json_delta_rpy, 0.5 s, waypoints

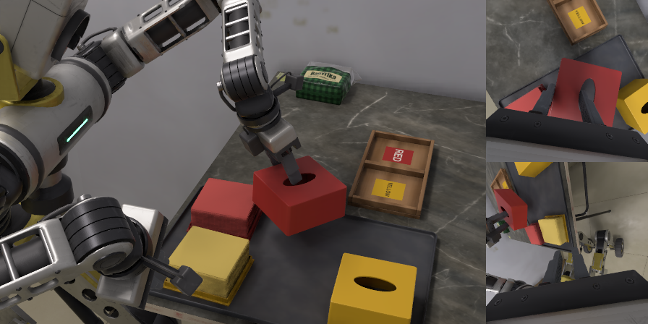R 333 -234 170, 2 62 -79, -3 -79 -62, 20. L 441 110 132, 30 27 -92, 68 -73 1, 45. Base. Camera 594 -834 756, -20 82 -54, 97 24 1

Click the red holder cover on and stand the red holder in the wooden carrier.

{"right": {"position": {"x": -0.2, "y": -0.1, "z": 0.3}, "rotation": {"roll": 0.1, "pitch": 0.0, "yaw": 0.0}}, "left": {"position": {"x": -106.1, "y": -6.0, "z": 13.6}, "rotation": {"roll": 0.1, "pitch": 0.3, "yaw": 32.3}, "grip": 0.35}}
